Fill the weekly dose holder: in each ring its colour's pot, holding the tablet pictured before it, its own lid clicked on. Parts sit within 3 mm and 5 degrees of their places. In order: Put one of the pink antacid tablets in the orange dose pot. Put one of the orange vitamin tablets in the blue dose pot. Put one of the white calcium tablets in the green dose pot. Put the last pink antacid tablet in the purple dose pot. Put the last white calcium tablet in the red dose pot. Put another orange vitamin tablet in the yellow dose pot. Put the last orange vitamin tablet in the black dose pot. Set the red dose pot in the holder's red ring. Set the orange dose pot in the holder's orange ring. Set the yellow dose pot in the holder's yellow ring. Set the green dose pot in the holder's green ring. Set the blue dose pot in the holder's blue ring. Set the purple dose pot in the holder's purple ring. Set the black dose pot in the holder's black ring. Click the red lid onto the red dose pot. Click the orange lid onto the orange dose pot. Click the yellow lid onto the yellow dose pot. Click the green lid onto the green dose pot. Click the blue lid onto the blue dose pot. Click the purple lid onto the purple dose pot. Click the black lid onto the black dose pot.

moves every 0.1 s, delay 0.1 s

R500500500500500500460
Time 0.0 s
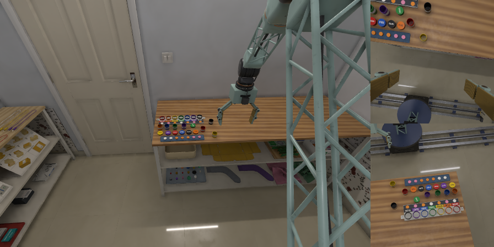C539 R576656447500600500600500507176e566490361

R497502502500500500460
R493505505500499500460
R485511510500498500460
R477516516500497500460
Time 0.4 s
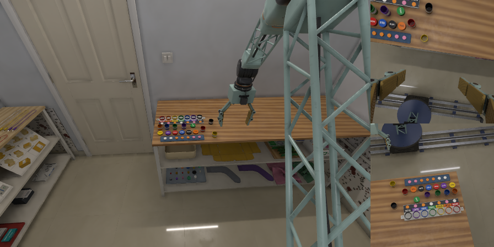C539 R574657448500600500600500508143e565491362

R469521522500496500460
R464525525501496500460
R462527527501496500460
R462526527501495500460
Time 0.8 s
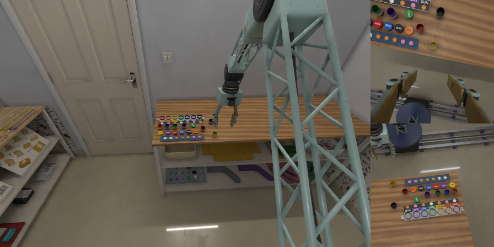C539 R560667458500600499599500513086e558500371

R462527527501495501460
R462526526502495501465
R463526526502495501500
R464525525502496501500
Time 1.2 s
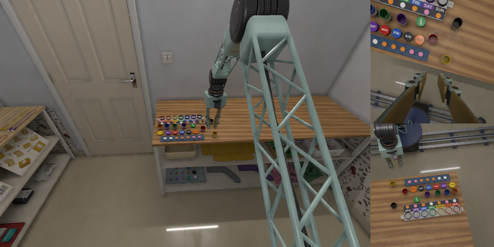C539 R541680471501600498598500522029e545518383

R470521522502497501500
R475517518502497501500
R483512512
R489508508502499501500
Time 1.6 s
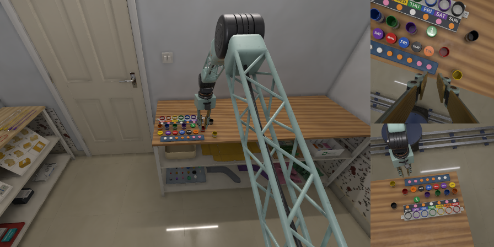C539 R530688478501600498597500526029e539529389

R495503504502499501500
hold
R500499500
hold
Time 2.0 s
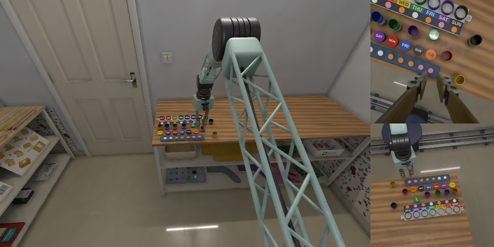C539 R529688480500600500596500526029e538529389

hold
R500504500
R499508500501500500500
R498517500
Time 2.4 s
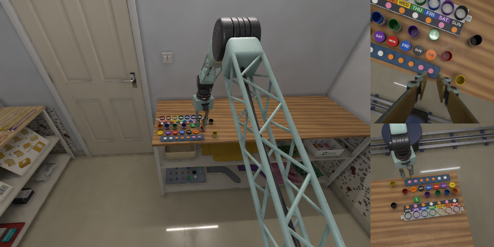C539 R529690480500600500596500526029e538530389

R498524500502500501500
R497528501503500501500
R498526499503501501500
R498519499
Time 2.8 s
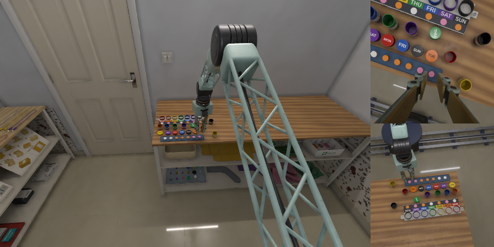C539 R527701480499600503597500526029e537535392

R499513500502500500500
R499506500
hold
hold
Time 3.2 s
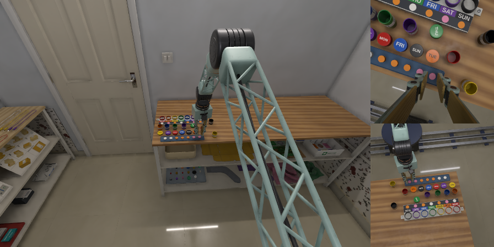C539 R527705479499600505597500526029e537537392

hold
R500501500
R500504500
R500508500
R501510500
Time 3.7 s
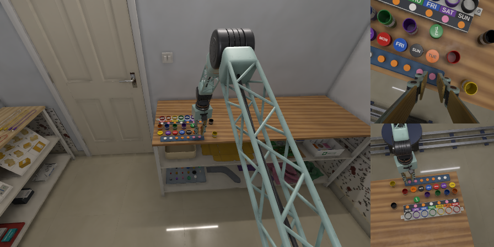C539 R527706479499600505597500526029e537538393

R501510500
R500507501
R500504501
R500502500
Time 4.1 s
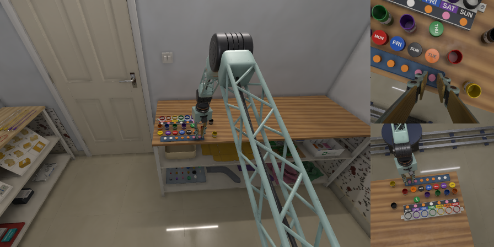C539 R527710480499600505597500526029e537540394

hold
R500500500500500500489
hold
hold
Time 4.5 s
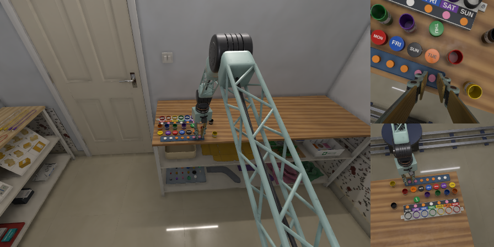C539 R527710480499600505597500526024e537540394

hold
R500497499
R500492499
R494489502
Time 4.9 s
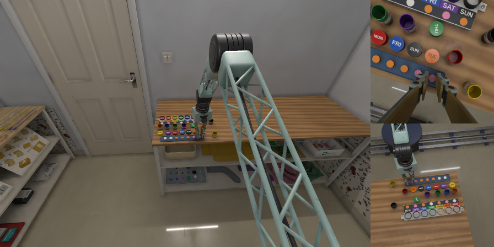C539 R527709479499600505597500526021e537539393

R485489505
R473491509
R460491513
R451492516
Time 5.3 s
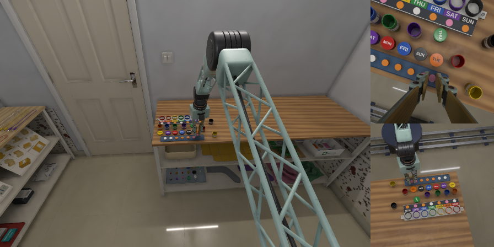C539 R519704482499600505597500526021e530540393

R448493518
R447494518
R447495517
R447494518
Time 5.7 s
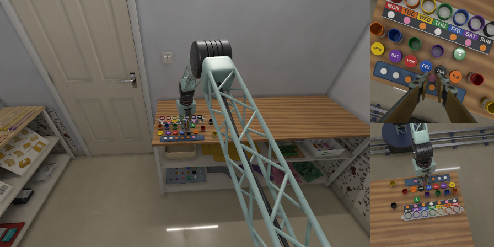C539 R496701490500600504597499526021e516548394

R447495518
R447496518
R447496518
R449496517
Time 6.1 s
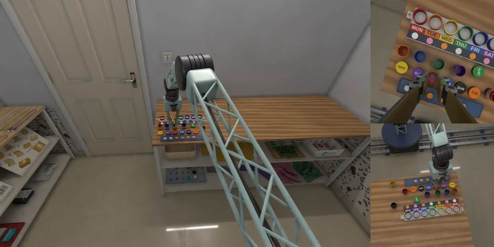C539 R473698497500600503597499526021e503562394

R453498516
R461500514
R469502512
R481504508
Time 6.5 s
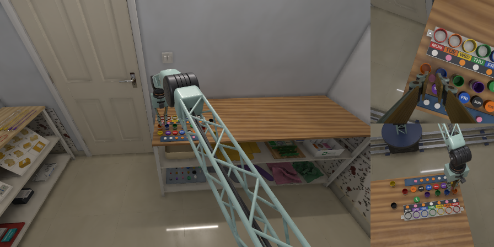C539 R453697503500600504597499526021e494580395

R491507505
R498507502
hold
hold
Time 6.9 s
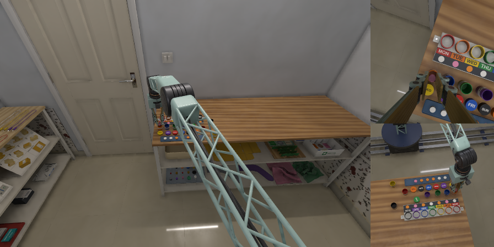C539 R450700505499600505597500526021e493584395

R500500500
hold
hold
R500502500
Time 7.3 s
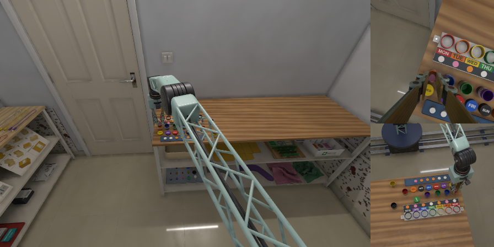C539 R450700505499600505597500526021e493584395

R500504501
R500505501
R500503500500500500510
R500502500500500500505
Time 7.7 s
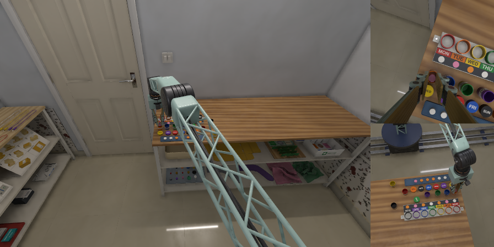C539 R450701505499600505597500526021e493586395

hold
hold
R501499499
R502496498
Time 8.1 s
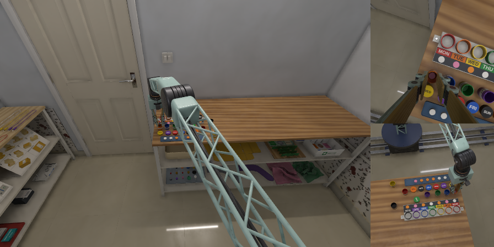C539 R450701505499600505597500526026e493586395

R504492497500500500503
R512490490
R522493481
R531497474
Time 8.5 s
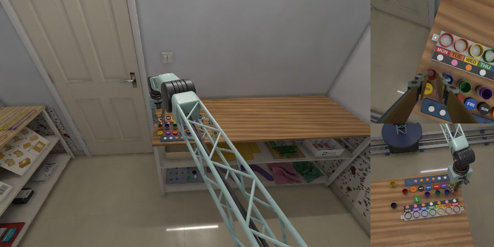C539 R452699503499600505597500526029e494577394

R536502471498500500500
R538505469
R537506469497500499500
R534507471
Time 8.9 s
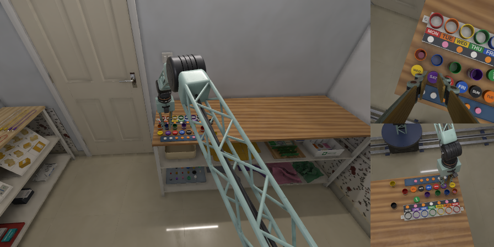C539 R469700489498600505597501526029e504550391

R531508474497500499500
R525507479497500499500
R519506484
R512507490
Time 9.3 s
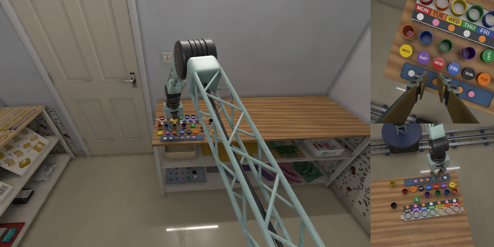C539 R482703479498600504597501526029e509542389

R507506495
hold
hold
R499500500
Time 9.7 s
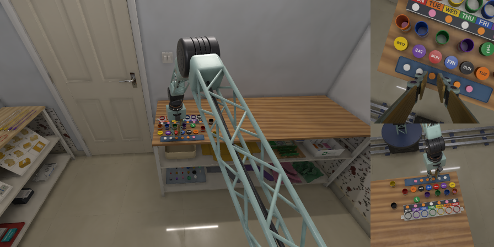C539 R484705477499600502597501526029e510542390

hold
R500501500
R500504500
R500508500
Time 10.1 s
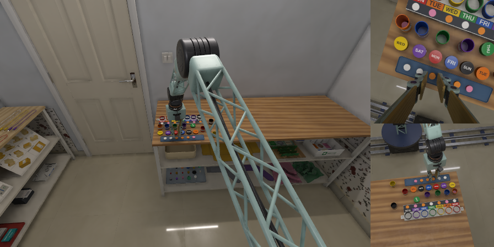C539 R484705477499600502597500526029e510543390

R500510500
R500510500
R500507500
R500504500
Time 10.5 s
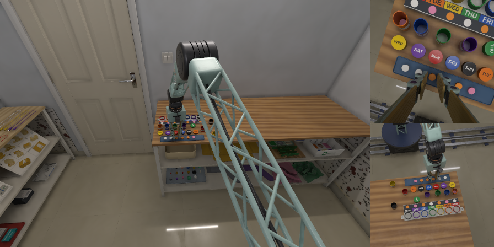C539 R484709477499600502597500526029e510546391

hold
R500501500500500500488
hold
hold
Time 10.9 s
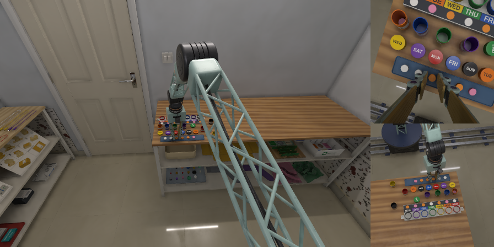C539 R484710477499600502597500526029e510546391

hold
R500499500
R499495501
R497489504
